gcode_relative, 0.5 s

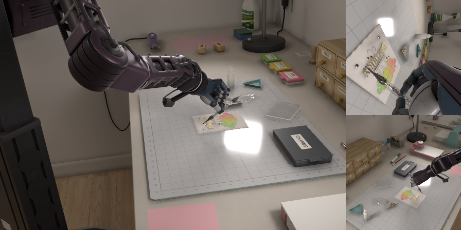R 303 -435 66, 26 -59 -76, 89 46 -5, 1, tips 15 28 90, 16 47 92, 5 36 59, -8 34 53, -18 34 48. Camera -524 -959 544, 68 58 -44, 62 -78 -8

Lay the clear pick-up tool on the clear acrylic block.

G91 G1 X15.4 Y-15.3 Z10.7 A3.3 B-0.5 C-8.1 S0.2
